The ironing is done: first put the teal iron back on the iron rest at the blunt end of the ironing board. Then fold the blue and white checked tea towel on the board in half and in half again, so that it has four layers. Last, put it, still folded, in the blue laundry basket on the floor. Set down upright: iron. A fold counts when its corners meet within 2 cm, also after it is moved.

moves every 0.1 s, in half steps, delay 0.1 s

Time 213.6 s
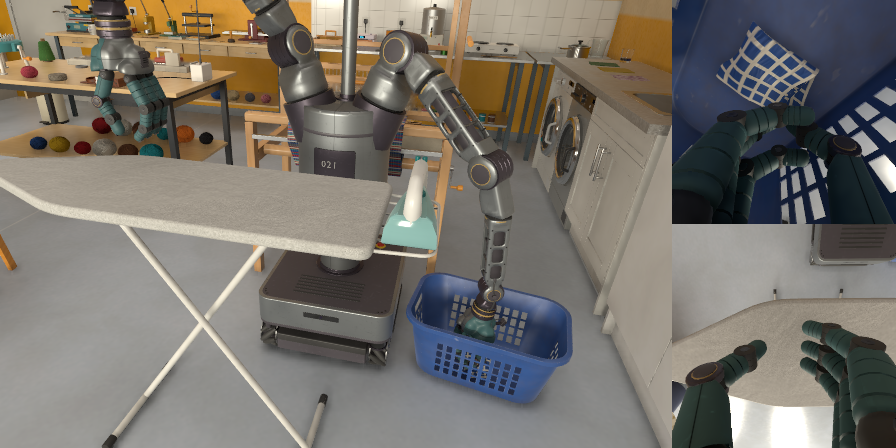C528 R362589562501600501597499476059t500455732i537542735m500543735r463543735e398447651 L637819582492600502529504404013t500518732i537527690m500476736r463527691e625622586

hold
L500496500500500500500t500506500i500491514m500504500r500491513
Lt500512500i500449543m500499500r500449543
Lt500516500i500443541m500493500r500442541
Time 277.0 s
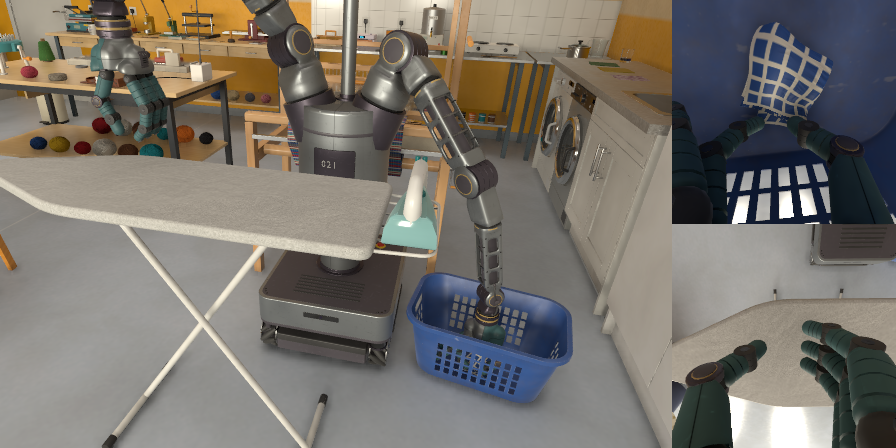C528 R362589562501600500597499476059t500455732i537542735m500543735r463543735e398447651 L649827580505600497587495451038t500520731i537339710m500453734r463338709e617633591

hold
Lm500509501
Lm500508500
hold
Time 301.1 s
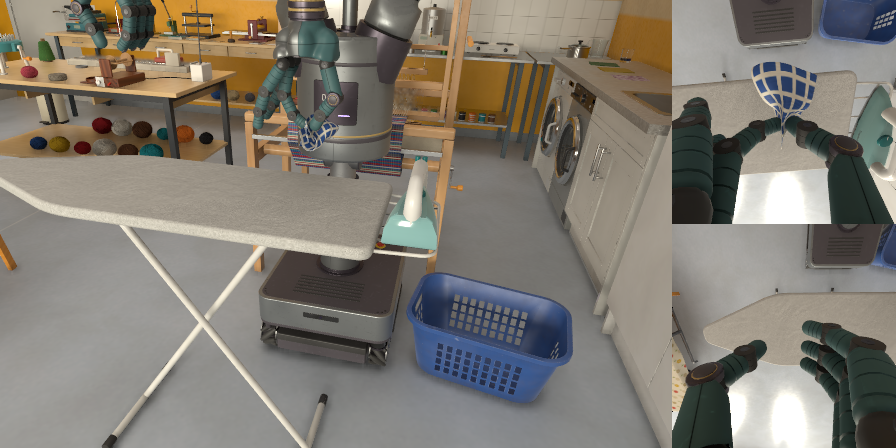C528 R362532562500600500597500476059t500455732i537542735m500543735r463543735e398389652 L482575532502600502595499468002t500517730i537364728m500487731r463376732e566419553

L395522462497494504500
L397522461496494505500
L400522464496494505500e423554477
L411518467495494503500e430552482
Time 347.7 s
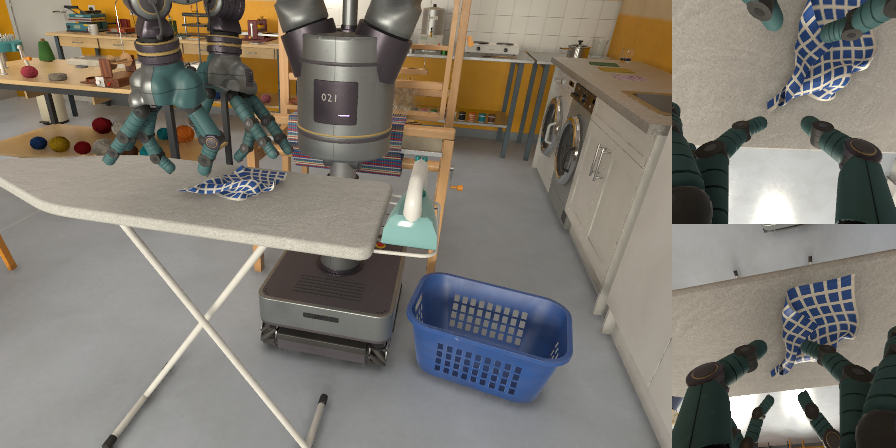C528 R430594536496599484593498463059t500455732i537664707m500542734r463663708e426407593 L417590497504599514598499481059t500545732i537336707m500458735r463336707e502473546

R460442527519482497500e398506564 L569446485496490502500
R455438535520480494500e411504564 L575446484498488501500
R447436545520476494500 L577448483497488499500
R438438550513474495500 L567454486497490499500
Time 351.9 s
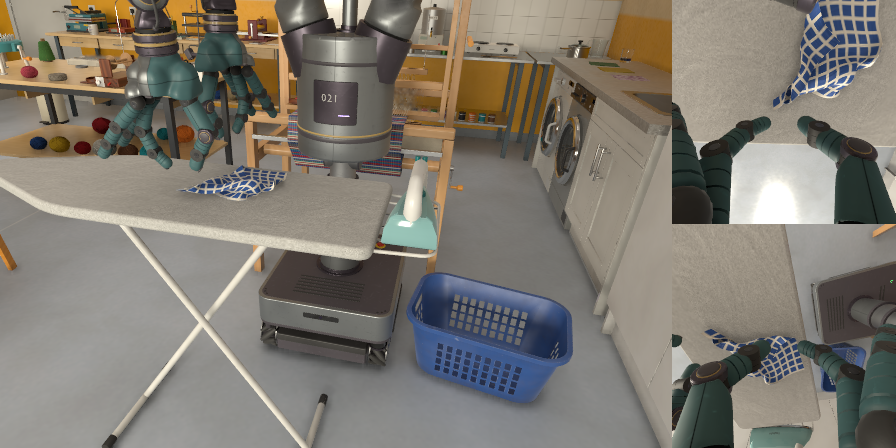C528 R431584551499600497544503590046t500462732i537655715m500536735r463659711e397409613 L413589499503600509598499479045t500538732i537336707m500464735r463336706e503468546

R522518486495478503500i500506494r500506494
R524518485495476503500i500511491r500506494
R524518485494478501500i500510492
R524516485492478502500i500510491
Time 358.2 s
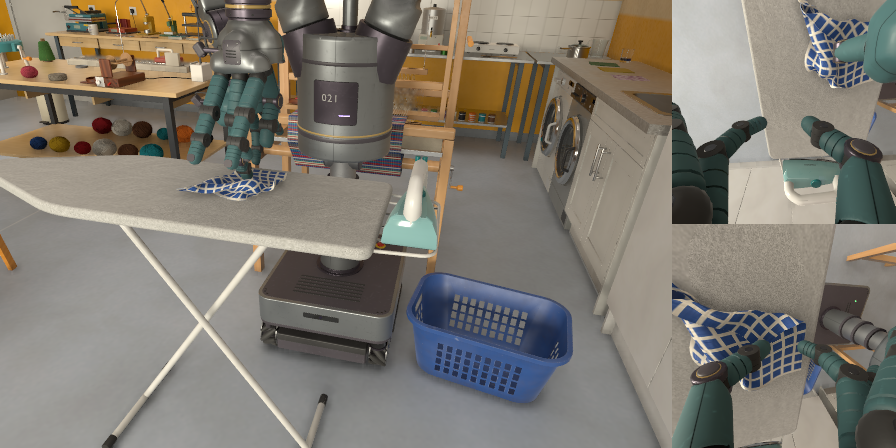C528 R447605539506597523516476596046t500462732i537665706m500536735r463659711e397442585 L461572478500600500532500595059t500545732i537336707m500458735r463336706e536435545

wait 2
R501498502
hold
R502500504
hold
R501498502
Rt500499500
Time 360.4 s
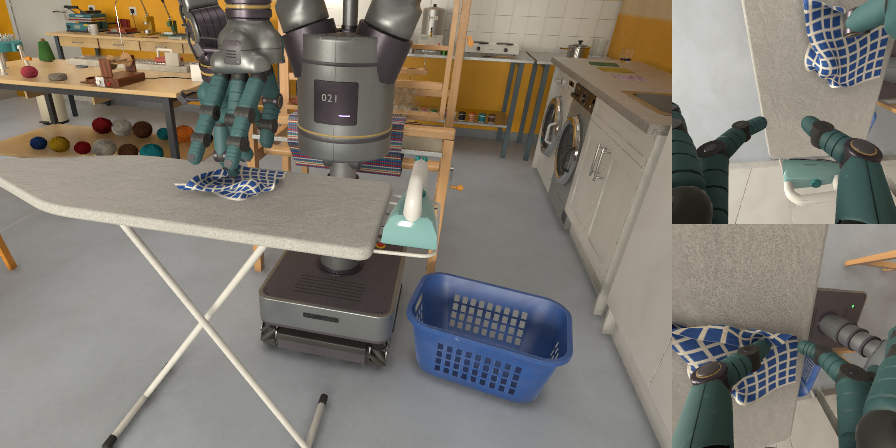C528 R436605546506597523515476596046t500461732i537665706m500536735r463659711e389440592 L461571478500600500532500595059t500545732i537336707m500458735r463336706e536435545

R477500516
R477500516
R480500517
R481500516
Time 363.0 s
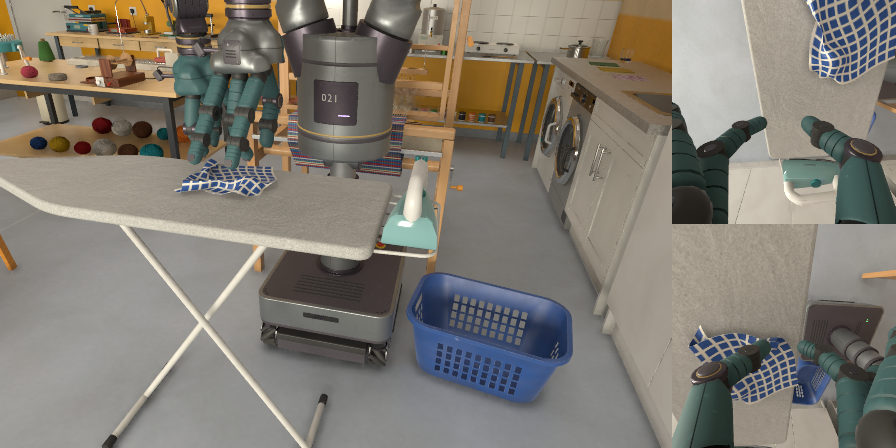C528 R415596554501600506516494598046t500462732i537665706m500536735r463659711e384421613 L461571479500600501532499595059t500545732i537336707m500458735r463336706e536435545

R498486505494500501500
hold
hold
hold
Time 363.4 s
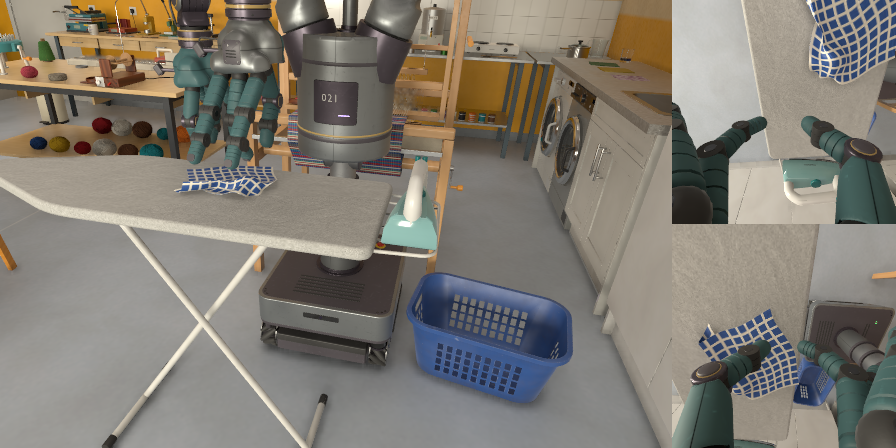C528 R414593555500600500517500599046t500462732i537665706m500536735r463659711e386417616 L461571479500600500532500595059t500545732i537336707m500458735r463336706e536435545

R498492505500506500500 L488506515500494500500t500499500m500501500e491514496
R493484513500514500500 L471514531500488500500t500493499i500502502m500510498r500503503
R489478517500520500500 L452524547500482500500t500497500i500500499m500502500r500500501
R485478519500522500500 L446528553500478500500t500495499i500501500m500506499r500501501
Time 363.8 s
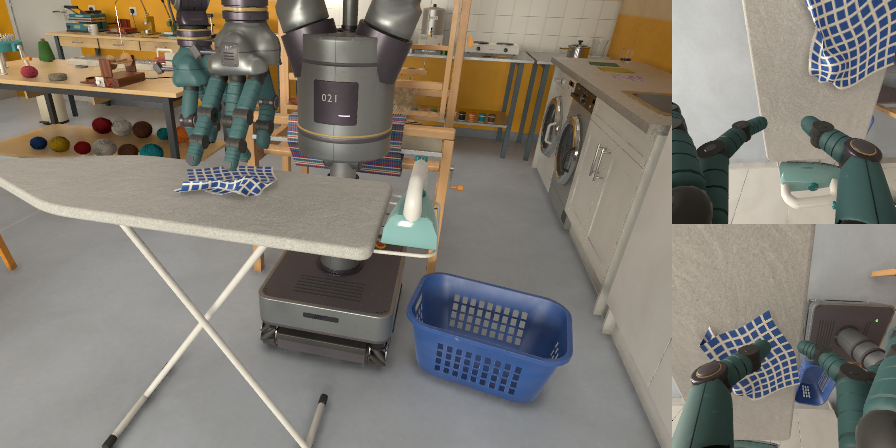C528 R414592556500600500521500598046t500462732i537665706m500536735r463659711e386416617 L458573481500600501528499596055t500544732i537336707m500460734r463336707e535436545

R487478518500522500500 L441532555498476501500t500487497i500504503m500518495r500508506
R487478518501522502500 L443532554498476501500t500497499i500499500m500504499r500501500
R489478517501524502500 L443530554498476501500t500502501i500498498m500494502r500497497
R487476518501524502500 L444530553500476500500i500497498
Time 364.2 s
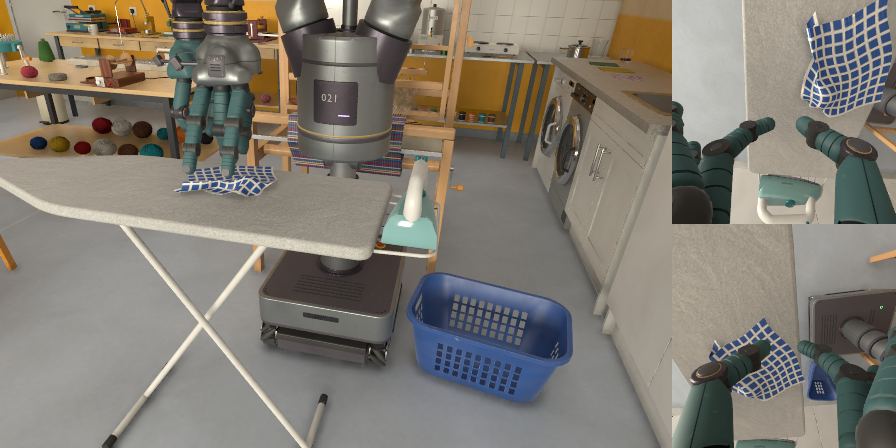C528 R410588559501600500536500593046t500462732i537665706m500536735r463659711e387411622 L446580491500600500512500599033t500535730i537338709m500473731r463342711e525436548

R487476518502522499500 L442530553498478501500r500497498
R487476518502522499500 L443530554499478503500e449522510
R487478518500522500500 L443530554499478503500e452522511
R487478518500522500500 L445526551499478503500e452524511
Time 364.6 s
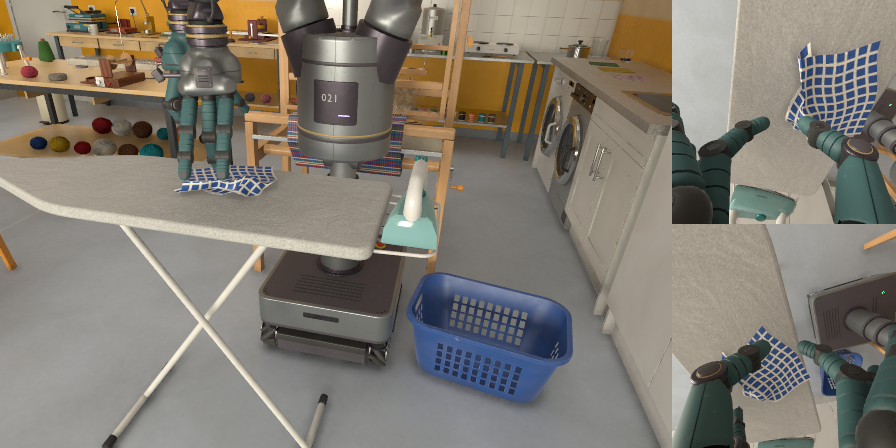C528 R407584563501600500553500585046t500462732i537665706m500536735r463659711e388406628 L433588503501600500492500600049t500540732i537335706m500462735r463336706e511439552

R487478518500522500500 L455522543499482503500
R487478518503522501500 L467516533499488503500
R489480514503518501500 L486508516501494502500
R495484512501514502500
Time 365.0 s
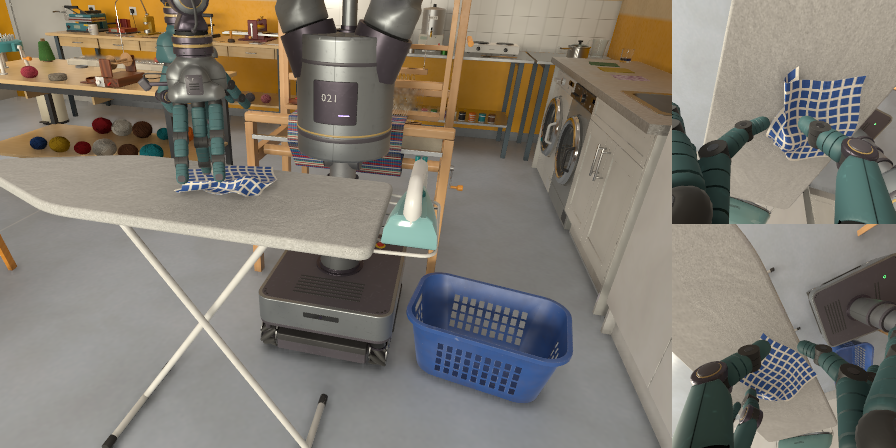C528 R404581566501600500564500577046t500462732i537665706m500536735r463659711e389404631 L424592510501600500481500598049t500540732i537336706m500462735r463336706e505441554

R497490508
R500494504500502500500
R501496502 L504496503
hold
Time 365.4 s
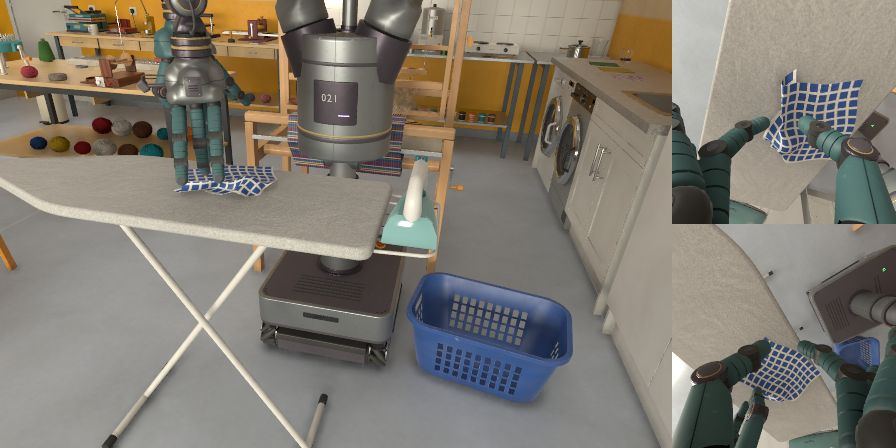C528 R403579567500600500569500572046t500462732i537665706m500536735r463659711e390402633 L424593511500600501480499598049t500540732i537336707m500462735r463336707e504441554

hold
hold
hold
R505496502 L504494500
R505496502
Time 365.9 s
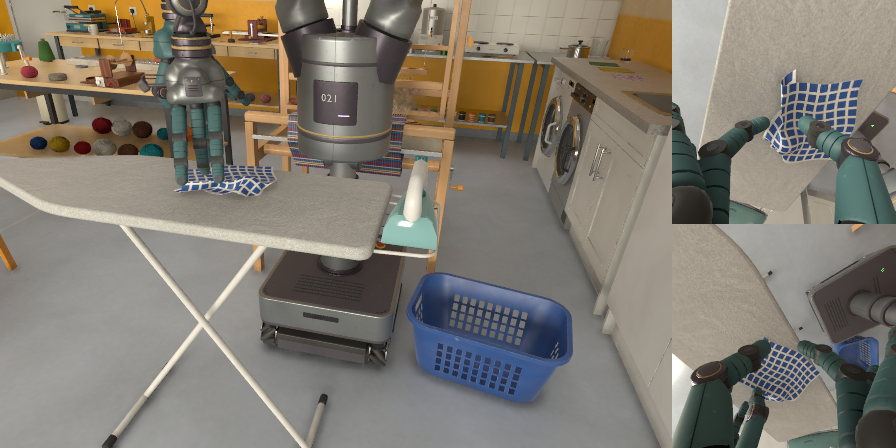C528 R403579567501600500569499573046t500462732i537665706m500536735r463659711e390402633 L423593511500600501480499598049t500540732i537336707m500462735r463336707e505441554

hold
hold
R503496501 L488508504t500497500m500503500
L472520507t500498499i500501500m500504499
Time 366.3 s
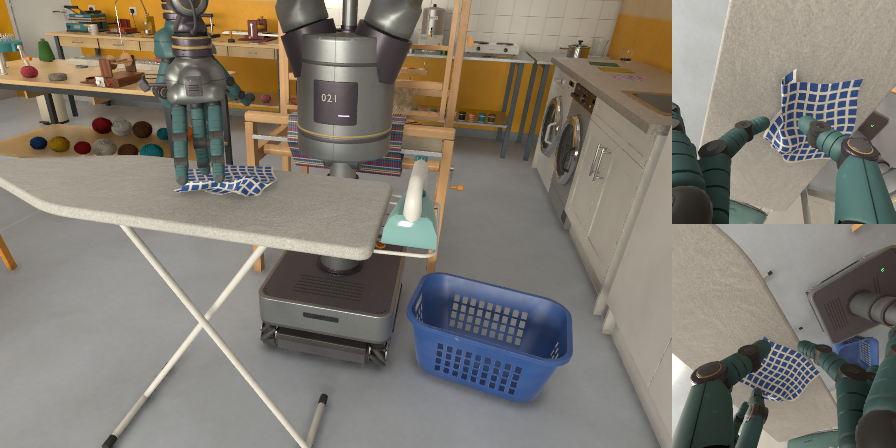C528 R403579567500600500569500573046t500462732i537665706m500536735r463659711e390402633 L424593511500600501480499598049t500540732i537336707m500462735r463336707e504442554

L464532509t500490498i500504503m500515496r500506505
L465536507t500497500i500499499m500503500r500499500
L478536505t500492498i500503502m500510497r500503503
L487532505t500502501i500498499m500495502r500497498
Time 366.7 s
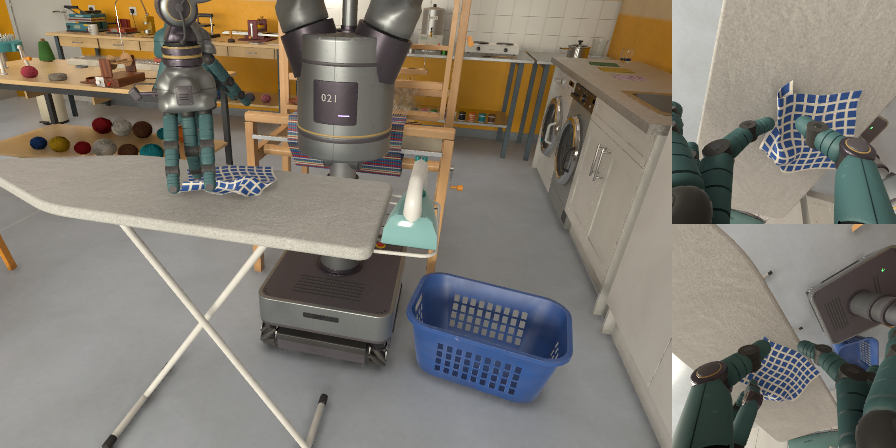C528 R403579567500600500569500573046t500462732i537665706m500536735r463659711e390402633 L417600512501600502480499598034t500534731i537337707m500471733r463338708e497450555

L497530504496500502500
L499526503
L502516504
Li500499499
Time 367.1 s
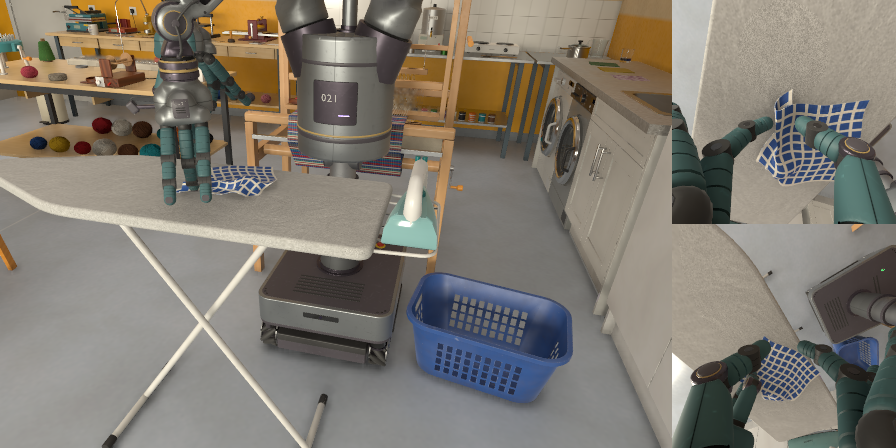C528 R403579567500600500569500573046t500462732i537665706m500536735r463659711e390402633 L415606512501600501480500598039t500535731i537337708m500468734r463336707e495454555

L503496501
hold
hold
L503496501
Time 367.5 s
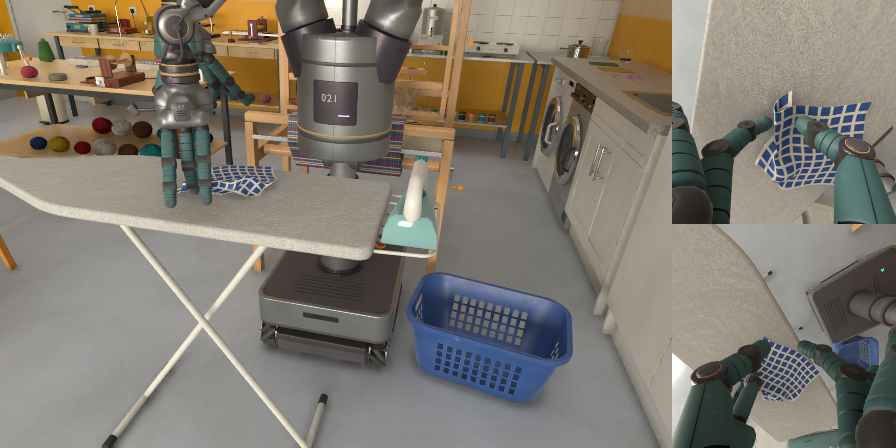C528 R403579567500600500569499573046t500462732i537665706m500536735r463659711e390402633 L415607512500600500480500598039t500535732i537337708m500467734r463336707e495453555

Lt500498500m500502500
Lt500496500m500504500
Lt500496500m500504500
Lt500496500m500504500
Lt500496500m500504500
Lt500496500m500504500
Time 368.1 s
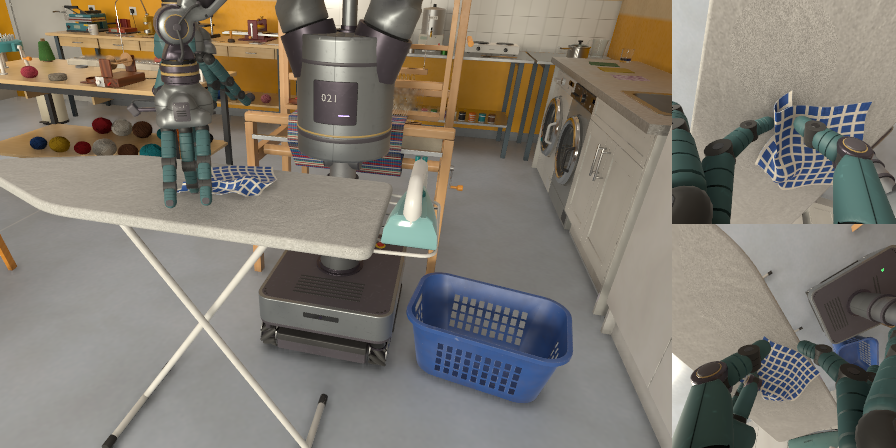C528 R403579567500600500569499573046t500462732i537665706m500536735r463659711e390402633 L415607512500600500480500598031t500531732i537337708m500472734r463336707e495453555

Lt500496500m500504500
Lt500496500m500504500
Lt500496500m500504500
Lt500496500m500504500
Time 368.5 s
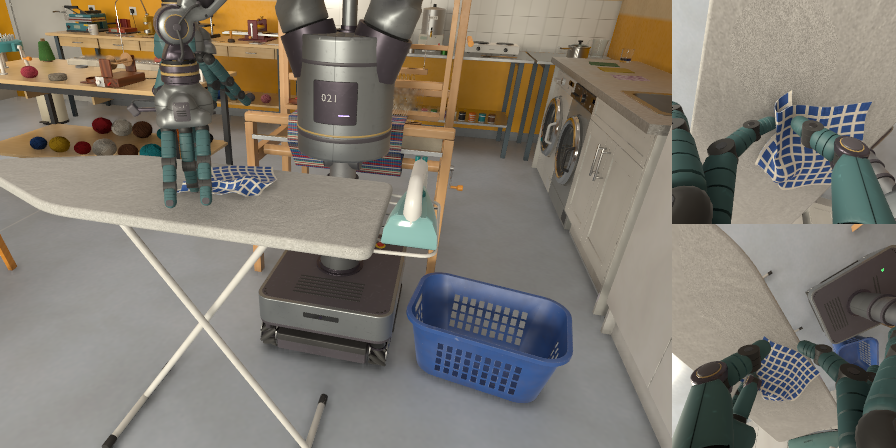C528 R403579567500600500569499573046t500462732i537665706m500536735r463659711e390402633 L415607512500600500480500598021t500526731i537337708m500477734r463336707e495453555

Lt500496500m500504500
Lt500496500m500504500
Lt500496500m500504500
Lt500496500m500504500
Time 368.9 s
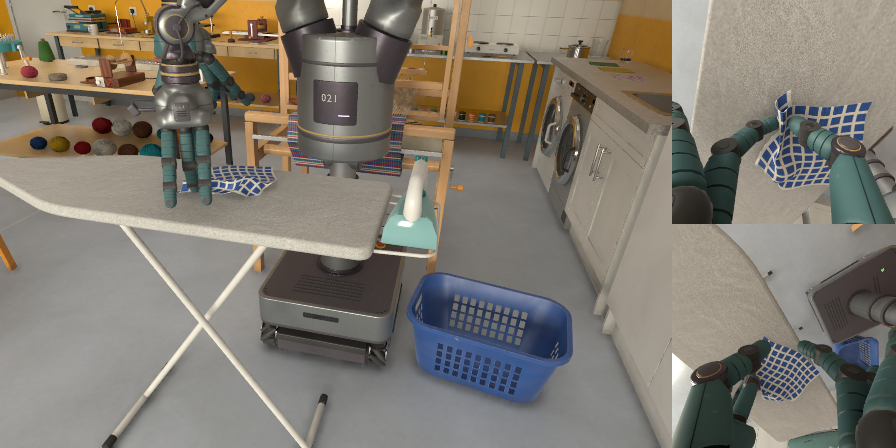C528 R403579567500600500569499573046t500462732i537665706m500536735r463659711e390402633 L415607512500600500480500598011t500521731i537337708m500482734r463336707e495453555

Lt500496500m500505500
Lt500496500m500505500
Lt500496500m500505500
Lt500496500m500505500
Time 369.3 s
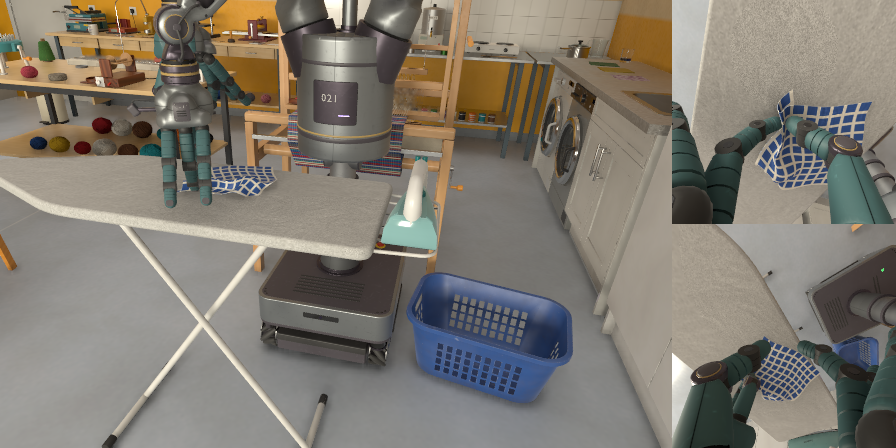C528 R403579567500600500569499573046t500462732i537665706m500536735r463659711e390402633 L415607512500600500480500598003t500518731i537337708m500486735r463336707e495453555

Lt500496500m500505500
Lt500495500m500507499
Lt500495498i500499499m500509496
Lt500485493i500503502m500524489r500504504
Lt500475488i500508506m500537480r500509508
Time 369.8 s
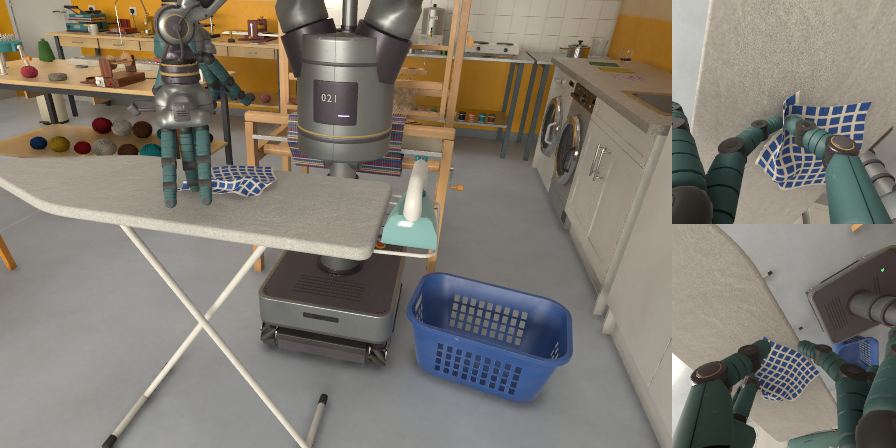C528 R403579567500600500569499573046t500462732i537665706m500536735r463659711e390402633 L415607512500600500480500598001t500516733i537338709m500488736r463336707e495453555

Lt500473486i500511508m500541477r500512510
Lt500473487i500508506r500513510
Li500504503r500511508
Lr500510507
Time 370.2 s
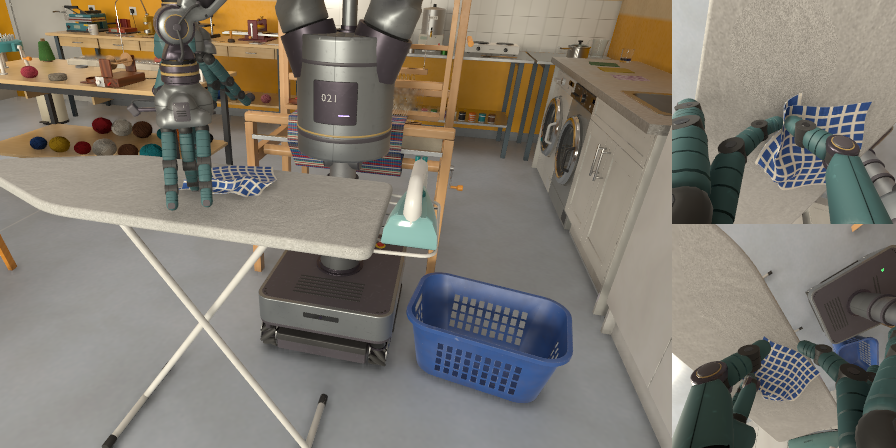C528 R403579567500600500569499573046t500462732i537665706m500536735r463659711e390402633 L415607512500600500480500598000t500516732i537356723m500488735r463348717e495453555

Li500499499r500509506
Li500499499r500507505
Li500499499r500505503
Li500497498r500502501
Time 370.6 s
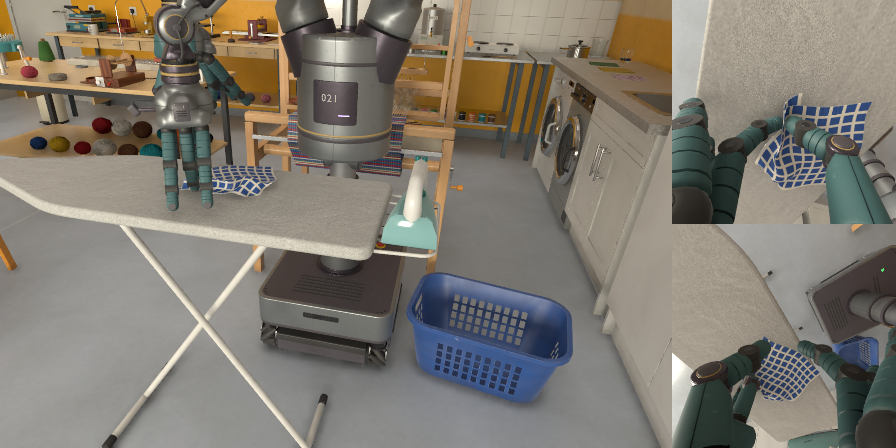C528 R403579567500600500569499573046t500462732i537665706m500536735r463659711e390402633 L415607512500600500480500598000t500516732i537362727m500488736r463360726e495453555

Lr500498499
Lr500501500
Lr500502501
L502496504r500501500
Lr500503502
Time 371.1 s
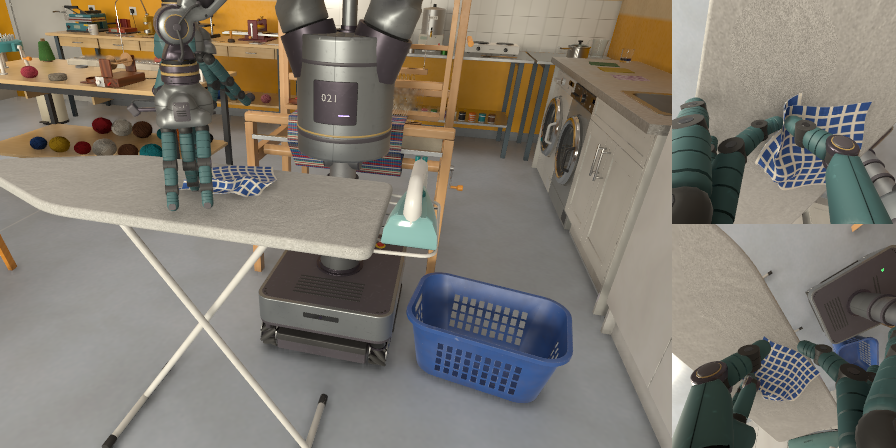C528 R403579567500600500569499573046t500462732i537665706m500536735r463659711e390402633 L415607512500600500480500598000t500516732i537361727m500488736r463363727e495453555

Lr500504502
L503496501
L501490502497500499500
L503480505493500499500r500502501
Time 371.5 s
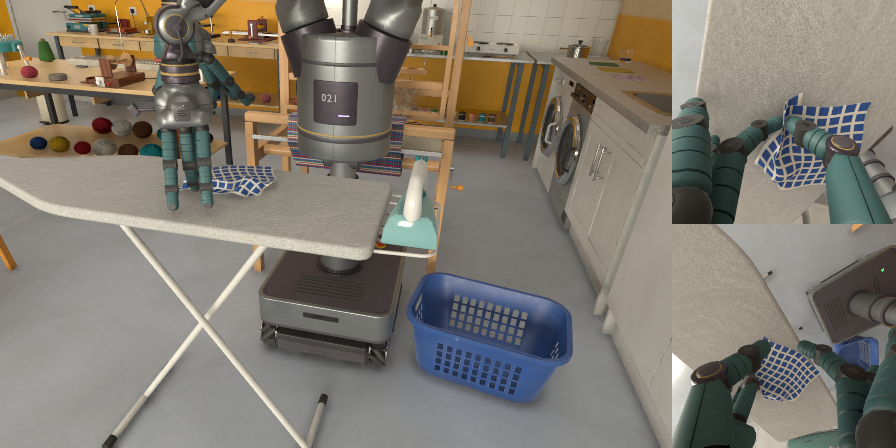C528 R403579567500600500569499573046t500462732i537665706m500536735r463659711e390402633 L415606512500600500480500598000t500516732i537361727m500488736r463367729e495453555

L500470509487500497500r500503501
L503468510485500497500
L498466510483500498500r500503501
L502468508484500495500r500504501
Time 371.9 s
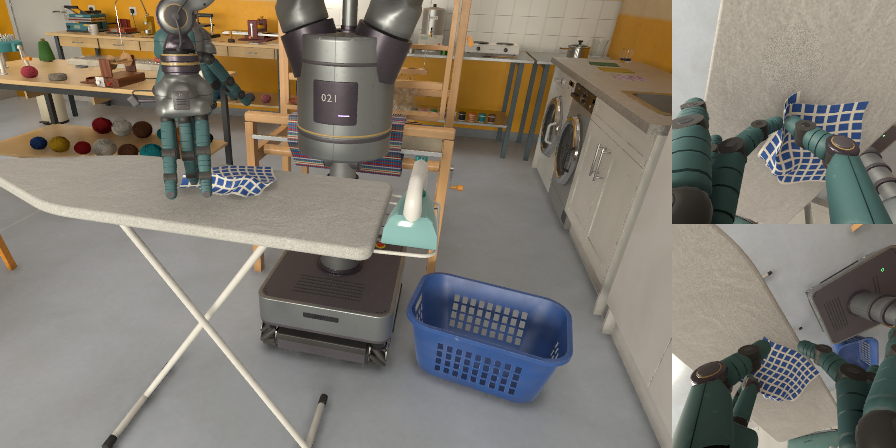C528 R403579567501600500569499573046t500462732i537665706m500536735r463659711e390402633 L415602513502600492480508598000t500516732i537361727m500488736r463370730e493446559

L500466509484500495500
L500468509484500495500r500504501
L500468509485500497500e475474535
L500470509487500496500e482478532
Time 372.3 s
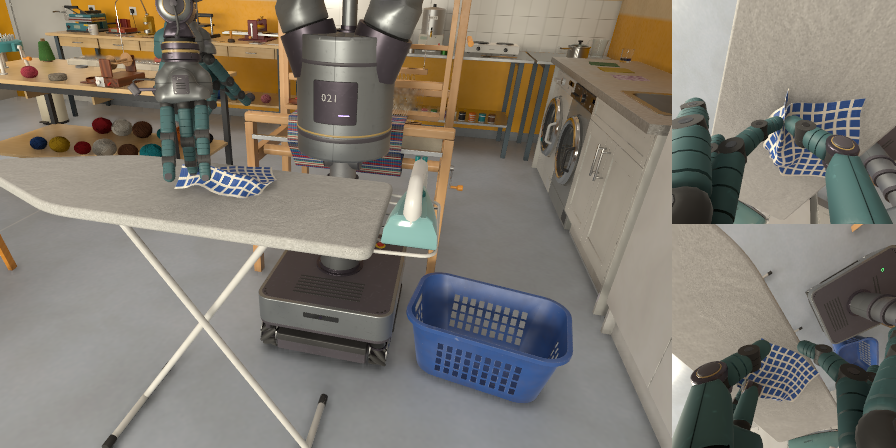C528 R403579567501600500569499573046t500462732i537665706m500536735r463659711e390402633 L415596514504598481480520596000t500516732i537361726m500488736r463375732e488438568

L502476508490500498500
L503488505495500498500
hold
hold
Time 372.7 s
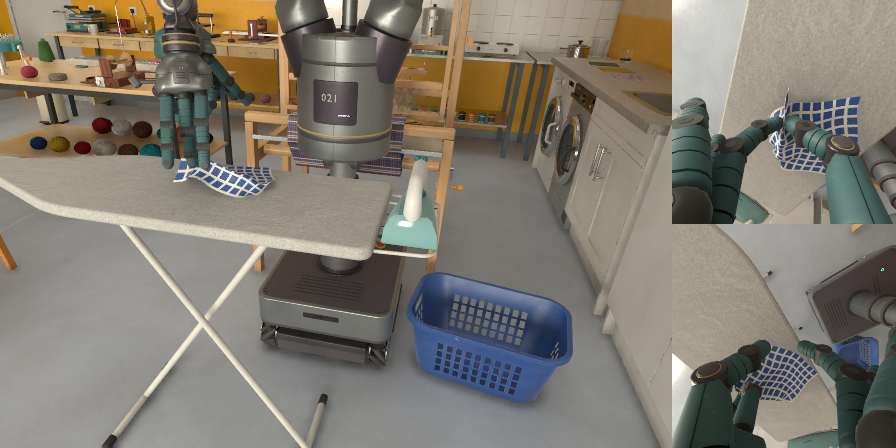C528 R403579567501600500569499573046t500462732i537665706m500536735r463659711e390402633 L415593515505597475481526595000t500516732i537361726m500488736r463376732e485433573

hold
hold
L504502498495500498500
L505508493487500497500
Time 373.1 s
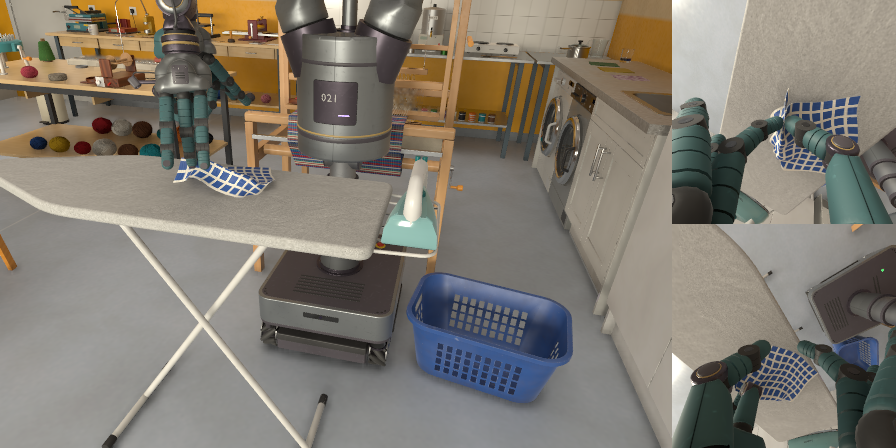C528 R403579567500600500569499573046t500462732i537665706m500536735r463659711e390402633 L415593515505597475481526595000t500516732i537361726m500488736r463376732e485433573

L504514491485500497500
L503512489483500498500
L505510488485500497500
L506508490485500497500
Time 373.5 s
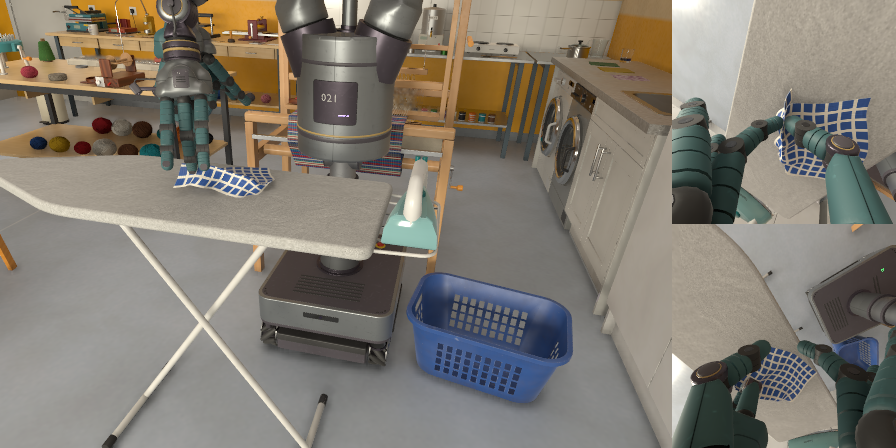C528 R403579567500600500569499573046t500462732i537665706m500536735r463659711e390402633 L415596512507594466481535592000t500516732i537361726m500488736r463376732e479434578

hold
L503500501
hold
hold
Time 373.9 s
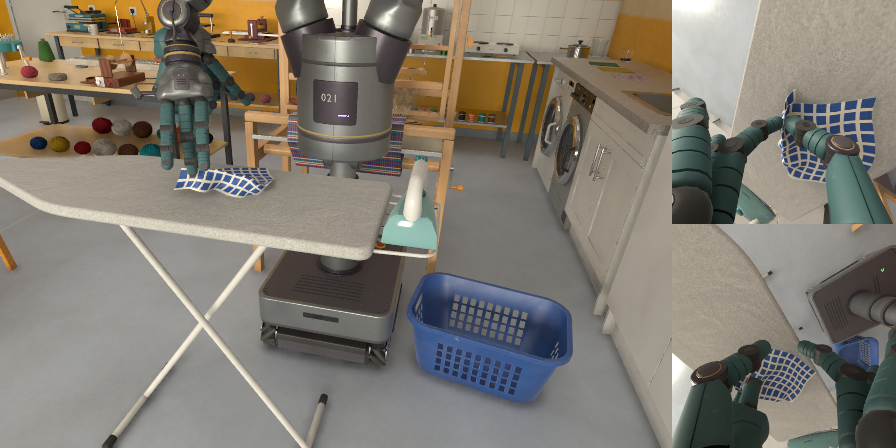C528 R403579567500600500569499573046t500462732i537665706m500536735r463659711e390402633 L416597511509592461482540590000t500516732i537361726m500488736r463376732e475435583

hold
Lt500476488i500494496m500538479r500497499
Lt500490493i500493495m500520488r500485493
Lt500510498i500485489m500493497r500471483
Lt500519500i500477481m500480499r500472482
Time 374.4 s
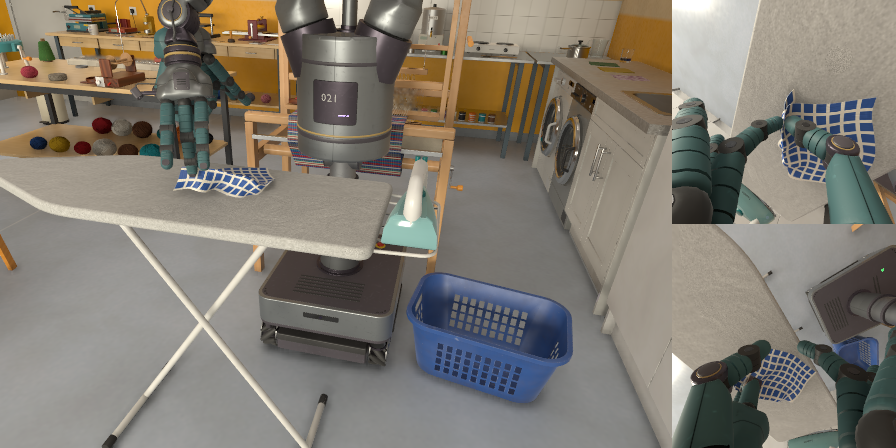C528 R403579567500600500569499573046t500462732i537665706m500536735r463659711e390402633 L415597511509592461482540590000t500516732i537359725m500488735r463371730e475435583

Lt500521501i500478482m500477501r500479485
Lt500514502i500484486m500484502r500487490
Lt500505501i500489490m500495501r500492494
Li500494494r500495496
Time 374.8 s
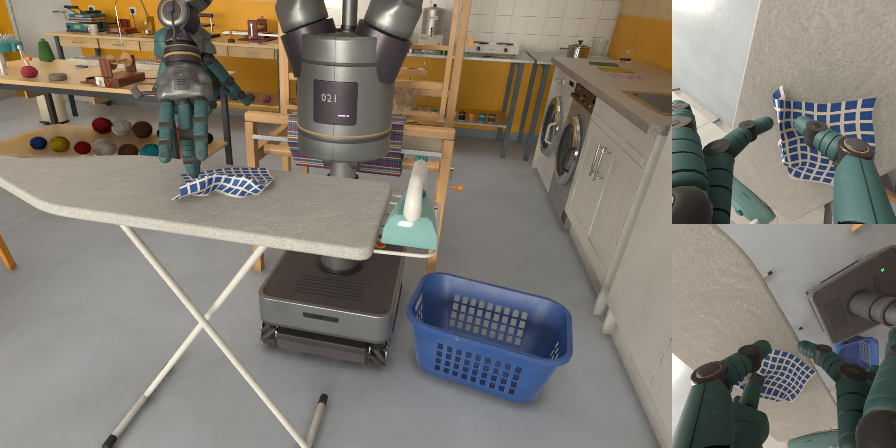C528 R403579567500600500569499573046t500462732i537665706m500536735r463659711e390402633 L416597511509592461482540590040t500536732i537342712m500467734r463340709e475435583

Li500494494
Li500494494r500499499
Li500493494
hold
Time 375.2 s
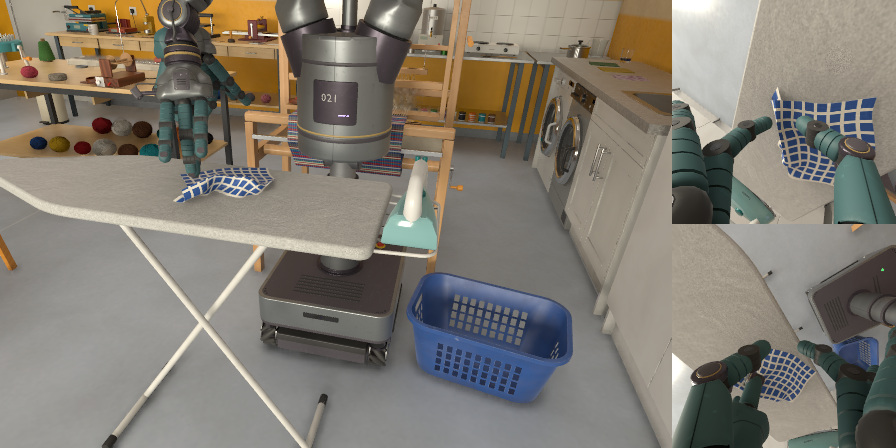C528 R403579567500600500569499573046t500462732i537665706m500536735r463659711e390402633 L416597511509592461482540590040t500536732i537342712m500467735r463336707e475435583

Li500494494
Rt500498500m500501500 Lt500501500i500498498m500499500
R505494502500506500500t500493500m500506500 L502482504505500502500t500506500i500498498m500493500
R511494499500510500500t500493500m500507500 L503466505511500503500t500510500i500495495m500490500
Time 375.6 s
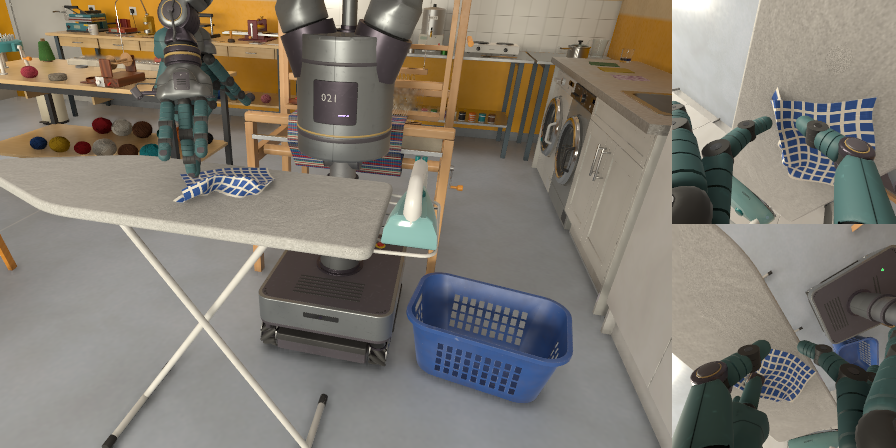C528 R403579567501600500569499572047t500461732i537665706m500537735r463659711e390402633 L416597511509592461482540590041t500536732i537340710m500466735r463336706e475435583

R515492499500514500500 L506452504519496506500i500495495
R517492498501516502500 L513450504522492507500
R513492500501516502500 L521454496522484507500i500495495
R515492499500516500500 L529460492520476508500
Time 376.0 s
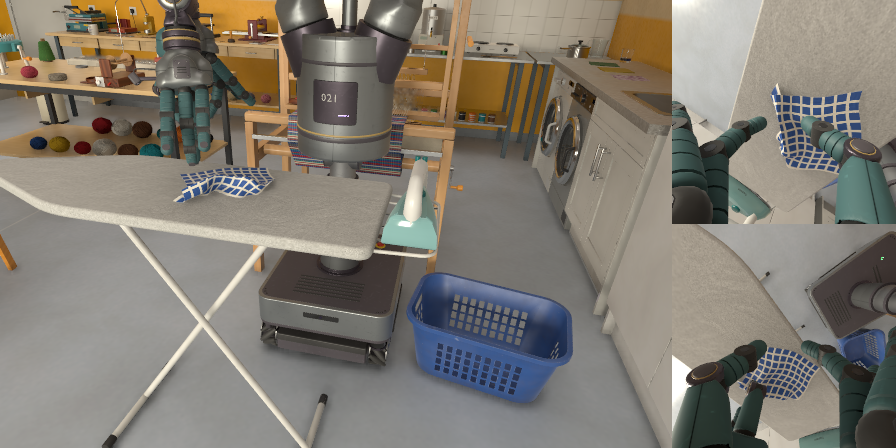C528 R405578567500600500576500565059t500455732i537665706m500543735r463659711e391401632 L416589512506596472478529593059t500545732i537339710m500457735r463336706e484431576

R513494500500516500500 L538468487518468509500
R513494500500516500500 L544474484515464508500
R515492499500514500500 L544478482513462507500
R516492496500514500500 L545480479511462508500
